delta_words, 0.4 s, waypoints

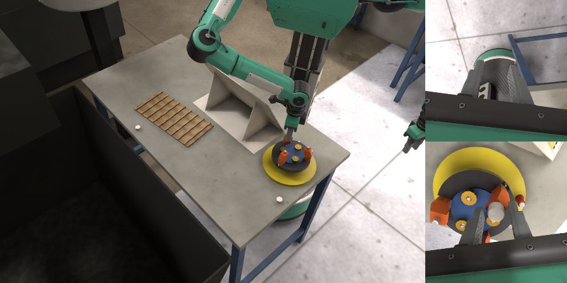R 300 1026 910, 1 100 -1, 34 1 94, 36. L 741 1016 827, 0 100 0, -92 0 -39, 35. Base. Camera 2023, 0 76 65, 100 1 0

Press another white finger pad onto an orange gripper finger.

R up 8 open 1 L right 0 B500500500
